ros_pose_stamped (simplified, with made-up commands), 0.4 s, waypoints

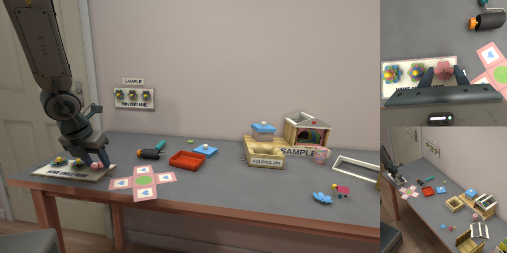R 435 -136 28, 40 -17 -90, -39 -92 0, 51. Base. Camera -142 -286 294, 94 -23 -26, -23 -97 2
pose: {position: {x: 0.4355, y: -0.1361, z: 0.0285}, orientation: {x: 0.954, y: -0.196, z: 0.221, w: 0.046}}
gripper: {position: 0.0507}
base: {forward: 0.0000, left: 0.0000, turn_left: 0.000}

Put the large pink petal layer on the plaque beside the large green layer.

pose: {position: {x: 0.4355, y: -0.1361, z: 0.0294}, orientation: {x: 0.954, y: -0.196, z: 0.221, w: 0.046}}
gripper: {position: 0.0627}
